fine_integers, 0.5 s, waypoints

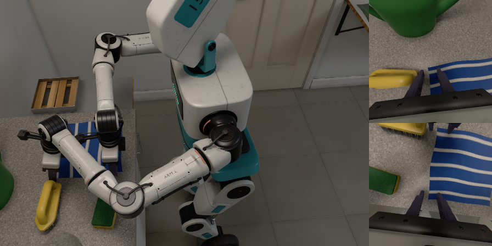R 393 114 35, 9 -6 -99, -10 -99 5, 42. L 596 94 36, 29 -7 -95, -10 -99 4, 42. Base. Camera 267 755 1021, -12 -61 -78, -98 20 -1
39294,11446,3465,30831,-1534,1501,4206,59612,9420,3624,30451,-1454,4549,4190,0,0,0

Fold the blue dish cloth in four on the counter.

39266,10860,988,30837,-1538,1505,4206,59588,8804,1115,30450,-1454,4542,3790,-12,2,2
